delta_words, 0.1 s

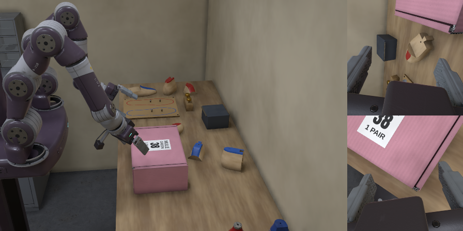R -138 748 1169, 37 83 41, 75 0 -66, 94. L -191 746 1478, 85 53 2, -53 85 -1, 94. Base. Camera 949, 0 47 88, 100 0 0

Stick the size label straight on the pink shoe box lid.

R left 8 up 1 near 35 tipnear 1 cw 2 L left 2 up 3 away 3 tipaway 0
